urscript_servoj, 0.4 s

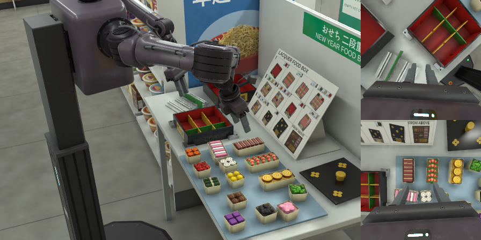R joints 102 71 -121 125 -60 -23 -37, 429 -285 175, 32 -3 -95, -8 -100 0, 63. L joints 94 50 -124 113 -43 -8 -93, 440 152 118, 16 -26 -95, -86 -51 0, 24. Torso joints 785. Base. Camera -360 -1399 980, 39 78 -50, 88 -48 -6
servoj([1.7801, 1.2438, -2.1131, 2.1798, -1.0494, -0.4092, -0.6501]) # right
rq_move(109) # right
servoj([1.6448, 0.8773, -2.1563, 1.9646, -0.7499, -0.1479, -1.6194]) # left
rq_move(199) # left
set_torso([0.785])
set_base([0.000, 0.000, 0.0000])

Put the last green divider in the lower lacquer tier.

servoj([1.7844, 1.2444, -2.1107, 2.1820, -1.0558, -0.4059, -0.6471]) # right
servoj([1.6998, 0.9485, -2.1816, 1.7814, -0.7919, 0.1221, -2.0792]) # left
set_torso([0.783])
set_base([0.000, 0.000, 0.0003])
